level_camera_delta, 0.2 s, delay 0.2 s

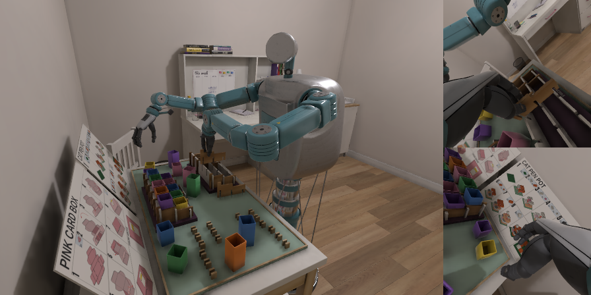R -360 403 1080, 0 100 0, -63 0 -77, 63, tips 15 8 124, 24 85 125, 7 85 125. L -56 421 999, 1 100 2, 42 1 -91, 1, tips 15 -39 124, 24 -55 125, 6 -54 125. Base. Camera 564, 1 37 93, 100 -2 0

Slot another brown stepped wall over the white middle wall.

R500500500500500500499t500500500i500500500m500500500 L500531500501500500499t501487496i498507497m499507497 B500500500
